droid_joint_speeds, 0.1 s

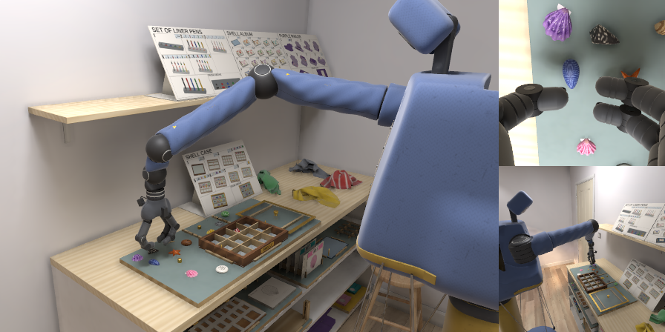R joints 100 -8 -125 70 -58 21 -93, 827 211 82, 0 0 -100, -10 -100 0, 26, tips 0 -26 158, 15 23 160, -15 23 160. Torso joints 778. Base. Camera -80 1105 772, 50 -81 -30, -85 -53 3

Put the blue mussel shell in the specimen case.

[-0.16, -0.10, 0.07, -0.26, -0.12, -0.02, -0.37, 0.86, 0.000, 0.030, -0.012, 0.000, -0.024, -0.011, 0.000, -0.032, -0.011, -0.008, 0.000, 0.000, 0.00]
